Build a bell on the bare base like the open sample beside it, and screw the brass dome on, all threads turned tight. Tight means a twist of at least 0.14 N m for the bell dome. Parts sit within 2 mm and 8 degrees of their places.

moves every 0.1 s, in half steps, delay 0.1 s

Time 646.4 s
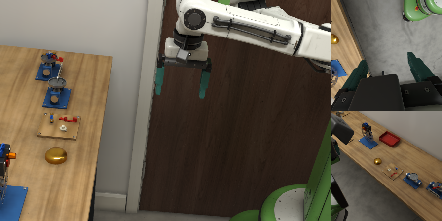C533 R532669527501600498600499502094e612624519

hold
Re497516494
Re490536488
Re485554482
Re483556483
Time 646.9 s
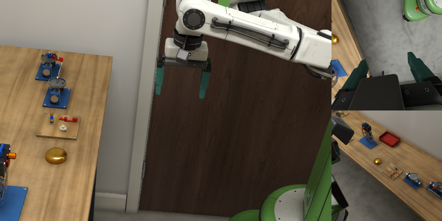C533 R532669527501600498600499502094e611631517

Re479558484
R496500501500498500460e477548486
R480506502498492502460e480510491
R460512503497486505460e481462497
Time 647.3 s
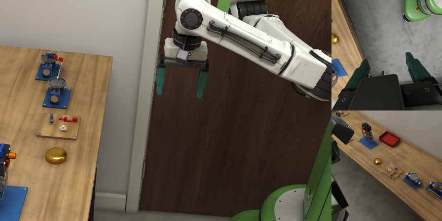C533 R531669527500600498600500503081e607639514

R434518504496476509466e467442496
R412524506494468513500e443460488
R400528510493462516500e427486481
R395532515493460518500e417500480
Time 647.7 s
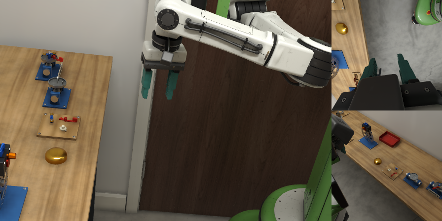C533 R512674529493599493596509526042e595631512

R394534523495458519500
R395534529498456521500
R399536537498454525500
R407540547500452524500e409536494
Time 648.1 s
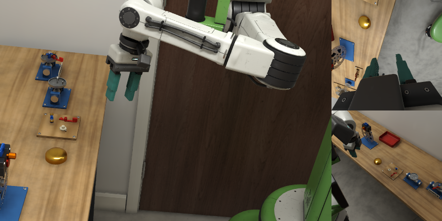C533 R490682535482597486580523555042e576633509

R415540560507452519500e406538499
R423542571515452516500e405548505
R437544580519452513500
R451544590521454513500e418588517
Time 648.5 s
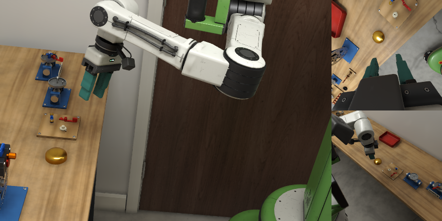C533 R474691550475596487553524581042e556643510

R467542597520454511500e425590522
R502496498500498500500
hold
hold
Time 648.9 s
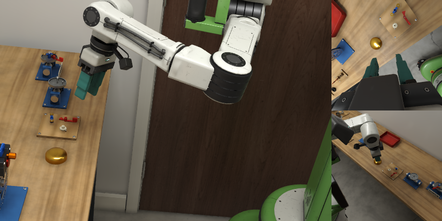C533 R473692552475596488549523584042e554645510

hold
R498500502
hold
Re496530501
Re491556504
Re491564506
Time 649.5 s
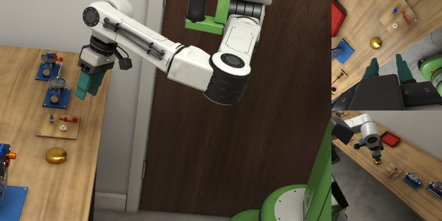C533 R473692552475596488549523584042e553651511

Re489560508
Re490556510
hold
hold
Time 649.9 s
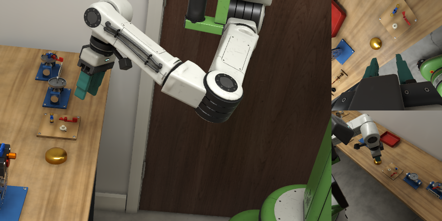C533 R473692552475596488549523584042e551660512

hold
R497506517502494502500e496494499
R493514538507486503500e484486501
R487524565509478506500e463500511
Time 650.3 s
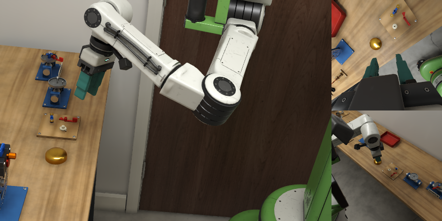C533 R473694554475596488546523586042e549660513

R483534584514470508500
R476548592518464509500
R473560584518462509500
R470576556516464507500
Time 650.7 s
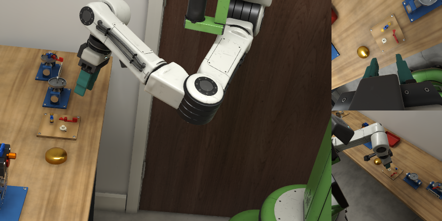C533 R468702572472596492524515596042e538669519

R470584528511468504500e487560527
R479570506508476501500e499542516
R486544501504486501500
R493520497502494502500
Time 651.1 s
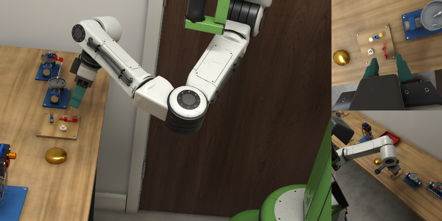C533 R463717578471595494504508600042e536678523

R498506500
hold
hold
R500502498501500496481
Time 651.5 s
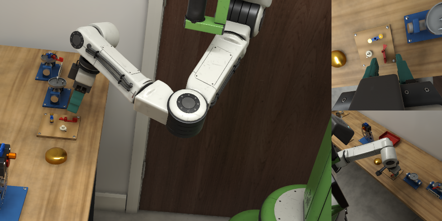C533 R462720577471595494501507600042e537680523

R497508496502498489500
R493514495505498481500
R490518492506498475500
R490518490507498472500
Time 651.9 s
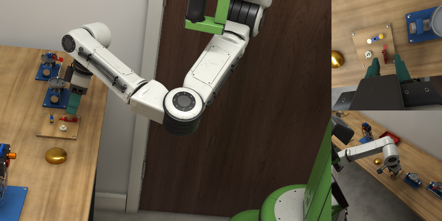C533 R461722576483599496501504600028e532679525

R490518492507496472500
R493518493504498479500
R495516497502500487500
R498518498
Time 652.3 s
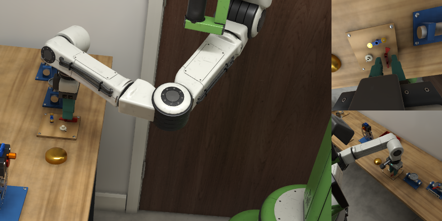C533 R459726575499600500500500600023e527679529

R498518498
R500512500
hold
hold
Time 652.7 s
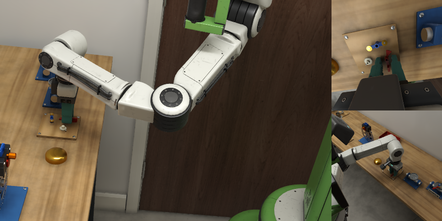C533 R459729575500600500500500600023e527681529

R500500500500498500477
hold
R500498500500500500500
hold
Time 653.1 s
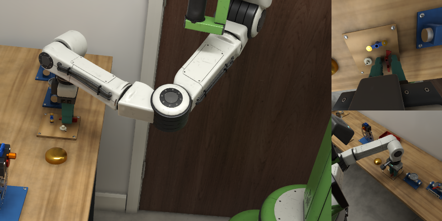C533 R459729575500600500499500600023e527681529

hold
hold
hold
hold
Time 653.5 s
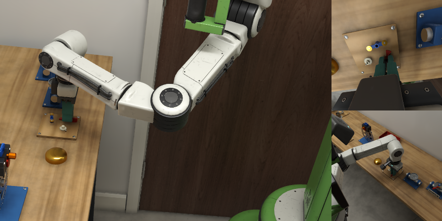C533 R459729575500600500499500600008e527681529

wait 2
R500482500
R499462504500502500500e491472494
R496442523500510500500e474440492
R490430545500522500500e458432502
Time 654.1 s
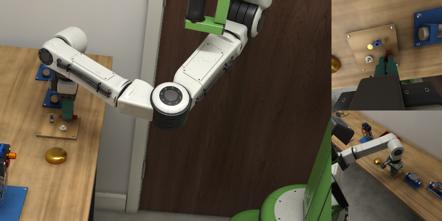C533 R459724575500600500501500600007e525674528

R484432568500532500500e443448522
R481444587500540500500e435448534
R478466593500540500500e434446540
R479486589502536500500e441468545
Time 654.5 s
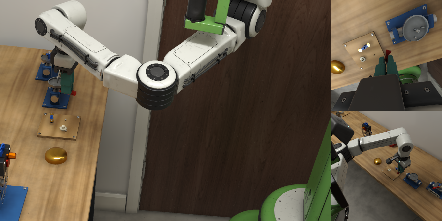C533 R455710591499600499526501597007e511662535

R484498570502526500500e456490540
R490502545500516500500
R496502521500508500500
hold
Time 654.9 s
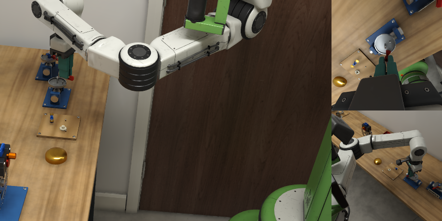C533 R452710604500600500542500591007e505661541

hold
hold
R498502500500498500500
R496506501500496500500
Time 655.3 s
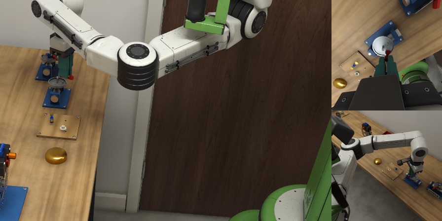C533 R452710605500600500542500591007e505661541

R496508501
R498510500
R500510500
R500510500
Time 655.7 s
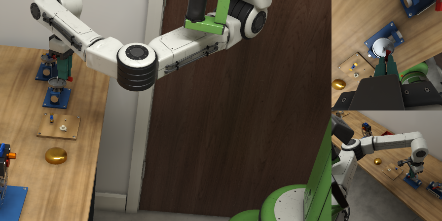C533 R452712605500600500541500591007e504662542

R500510500
R502510500
R502510500
R500510500
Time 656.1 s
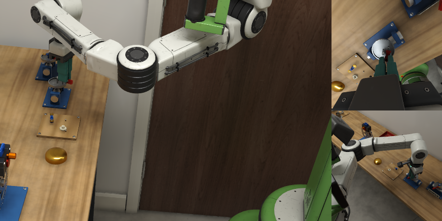C533 R452715605500600500541500591007e505663542

R500510500
R500510500
R500508500
hold
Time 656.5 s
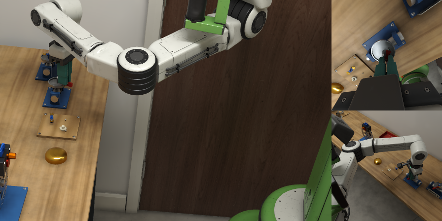C533 R452717605500600500541500591008e505665542

hold
R500500500500500500512
hold
hold
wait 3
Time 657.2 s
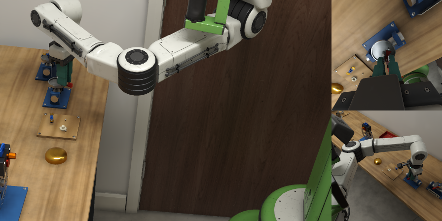C533 R452717605500600500541500591020e505665542

hold
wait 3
R500484500
R502468498500502502514
R505458485499512504500
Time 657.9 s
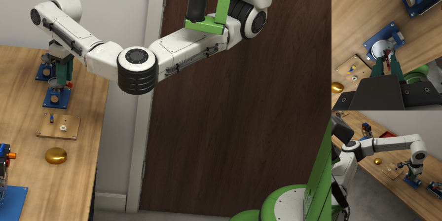C533 R452715605500600500541500591019e505664542

R508458468497526507500e521470470
R510472445494544513500e539470454
R514492428489560518500e558478441
R517504424485566517500
